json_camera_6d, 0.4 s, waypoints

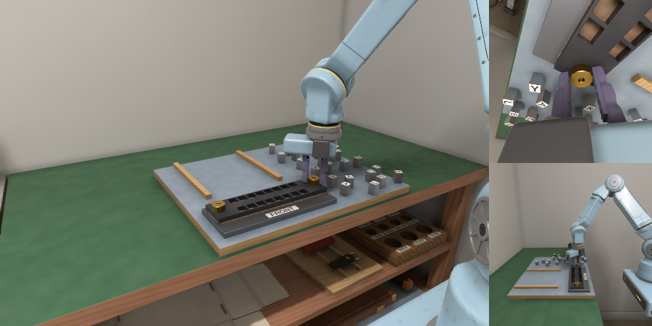R 159 30 738, 1 93 38, -96 -10 27, 25. Camera 363, 0 -93 -37
{"arm": {"position": [0.159, 0.030, 0.738], "rotation": [-0.287, 0.361, -0.887, -0.958, -0.103, 0.268], "gripper": 0.025}}

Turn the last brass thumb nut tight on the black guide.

{"arm": {"position": [0.152, 0.033, 0.731], "rotation": [-0.926, 0.147, -0.348, -0.378, -0.343, 0.860], "gripper": 0.019}}
